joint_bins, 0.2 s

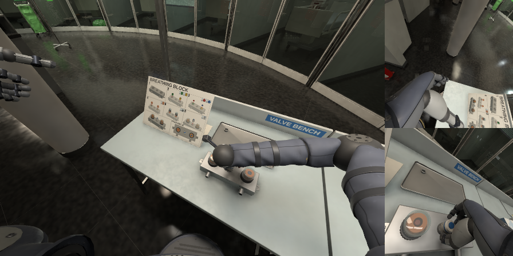R joints 76 27 -107 113 43 -102 137, 461 -122 84, 0 0 -100, 71 -71 0, 24, tips 15 20 125, 15 74 126, 7 44 74, -10 40 63, -22 40 57. L joints 35 112 4 128 95 -93 149, 394 410 508, 71 -27 -65, 6 -90 43, 96, tips 15 12 123, 21 -106 124, 4 -106 125, -13 -107 122, -28 -104 102. Torso joints 769. Base. Camera 130 11 660, 68 8 -73, 12 -99 0

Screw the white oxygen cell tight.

139 149 111 148 96 174 71 64 128 128 128 128 128 128 128 128 128 128 128 129 128 128 129 128 127 127 128 127 128 127 255 128 128 128 128 128 128 128 128 128 128 128 128 128 128 128 128 128 128 128
